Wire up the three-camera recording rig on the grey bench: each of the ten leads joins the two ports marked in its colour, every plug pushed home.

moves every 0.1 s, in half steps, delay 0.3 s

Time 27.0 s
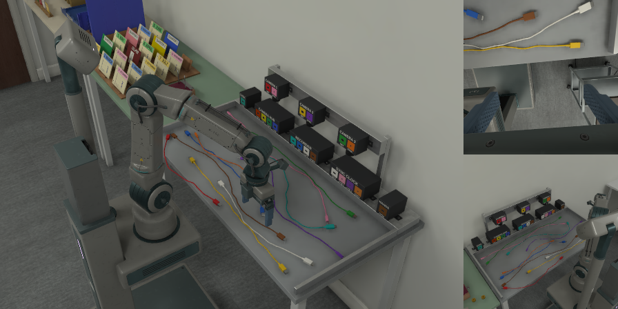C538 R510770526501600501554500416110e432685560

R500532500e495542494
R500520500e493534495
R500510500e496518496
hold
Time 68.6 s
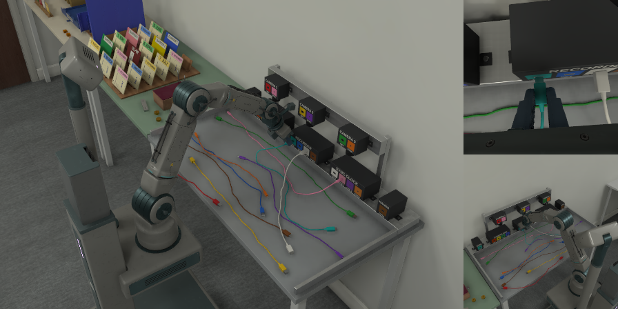C538 R546803661542587527553500415014e459713598

hold
hold
R517504510
R523506514
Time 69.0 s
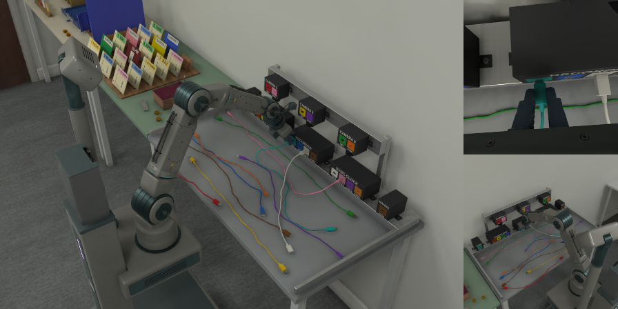C538 R547803661541587526553500415014e460713599

R523506514
hold
R511502505
R504500500
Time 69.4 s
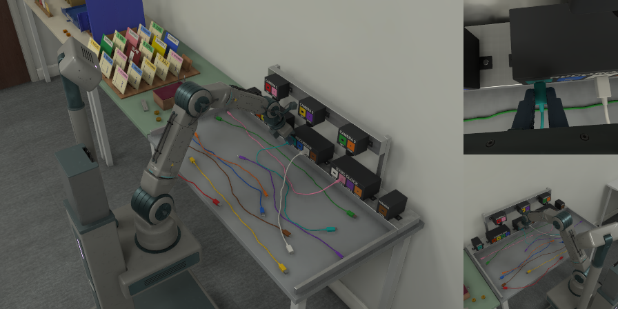C538 R548803662541587526553501416014e461714599

R502500500
R502500500502502498500
hold
hold
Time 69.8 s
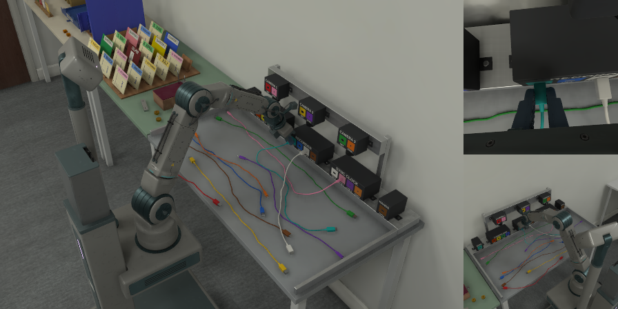C538 R548803662541587527554501416014e461714599

R502500500500500500510
hold
hold
hold
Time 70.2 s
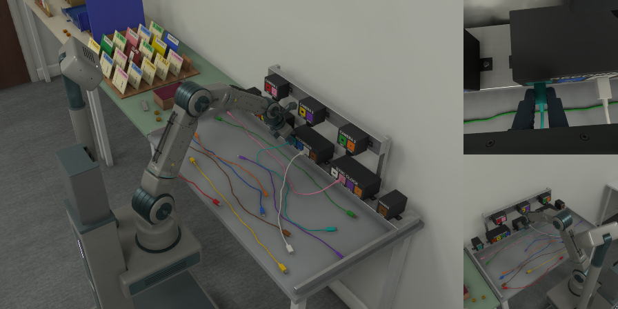C538 R548803662542587527553501415014e461713599

R498498500
R498494498
R494486497
R485472491
R477458490500498500504
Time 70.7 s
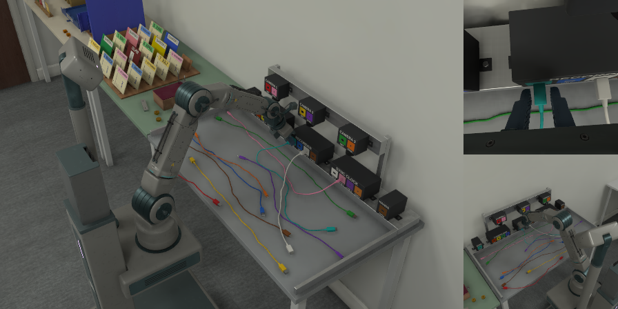C538 R548803662542587527553501415024e461713599

R467452495500494500500
R462454506500486500500
R458466520500476500500
R459476528500468500500
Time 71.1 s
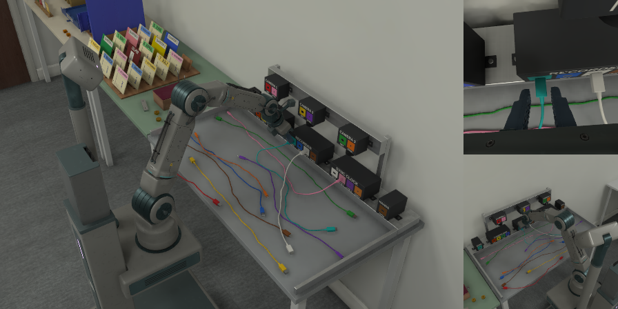C538 R545798661542587527554501416028e457711596

R459486534500464500500
R459488536500464500500
R460492540500464502500
R460494540500462502500
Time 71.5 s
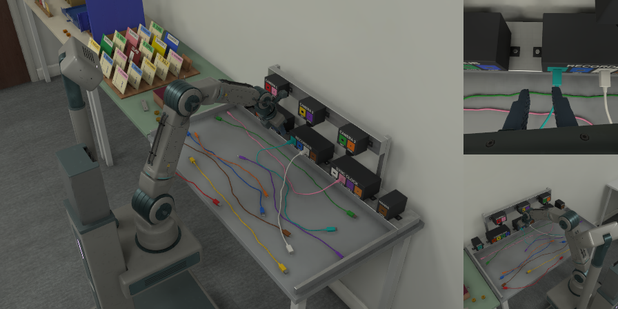C538 R537790664538586534566500425028e453707591

R462496540500462502500
R464496538502464500500
R462496540502464500500
R462498540500462500500
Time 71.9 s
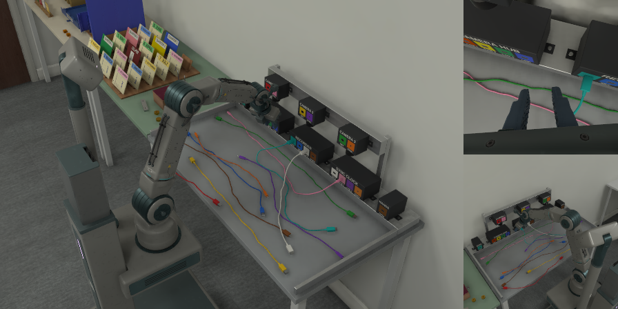C538 R529788671529587541581500442028e454707589

R462498540500462500500
R460502542500464502500
R460500542500464502500
R462502542500462500500
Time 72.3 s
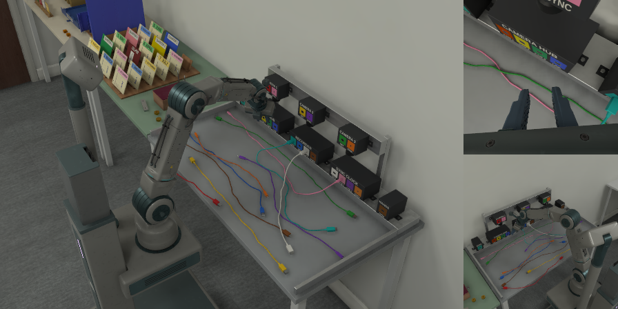C538 R520787680516586548595500469028e457708589

R464502540500462500500
R462504540500464500500e518518522
R462506542500464500500e519520526
R462506542500464500500e521522526
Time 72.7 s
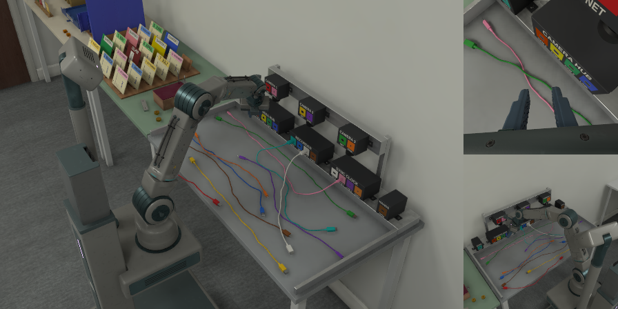C538 R512787688502587550600500495028e462711591

R464506540500464502500e525524528
R462508540500462502500
R462510542502462500500
R464512540502464500500
